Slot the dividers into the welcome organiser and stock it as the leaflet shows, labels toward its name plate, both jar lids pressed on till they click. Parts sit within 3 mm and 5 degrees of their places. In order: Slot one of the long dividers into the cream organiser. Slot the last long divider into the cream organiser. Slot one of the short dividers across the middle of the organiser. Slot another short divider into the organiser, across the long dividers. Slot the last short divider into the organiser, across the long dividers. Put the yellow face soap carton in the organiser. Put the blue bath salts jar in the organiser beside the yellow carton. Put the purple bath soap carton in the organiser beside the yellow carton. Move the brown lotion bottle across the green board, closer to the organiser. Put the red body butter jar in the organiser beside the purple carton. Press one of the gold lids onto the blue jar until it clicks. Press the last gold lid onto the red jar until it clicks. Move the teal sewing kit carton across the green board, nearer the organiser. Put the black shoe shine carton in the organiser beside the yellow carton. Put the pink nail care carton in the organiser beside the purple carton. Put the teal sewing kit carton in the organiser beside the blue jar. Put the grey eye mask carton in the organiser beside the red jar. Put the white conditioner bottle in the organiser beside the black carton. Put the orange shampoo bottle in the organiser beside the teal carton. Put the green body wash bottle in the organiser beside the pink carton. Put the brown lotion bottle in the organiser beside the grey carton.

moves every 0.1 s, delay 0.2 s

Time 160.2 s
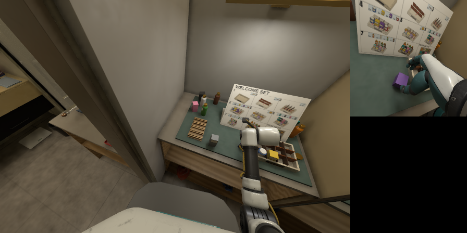C548 R612653340491599512576499565057t515510625i524583626m507583626r490540566l479539559e571632247

R499500501498472498500
R499501501499472497500
R499500501499473497500
R499501500499473497500
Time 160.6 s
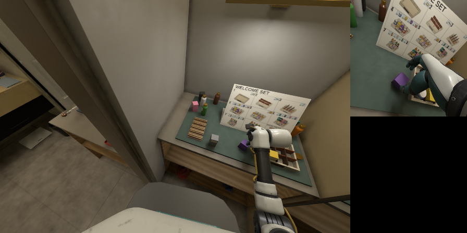C548 R612653341491599505542499591057t515510625i524583626m507583626r490540566l479539559e582629243

R499501500499472498500
R499501500500472498500
R499501500500472498500
R499501500500472497500
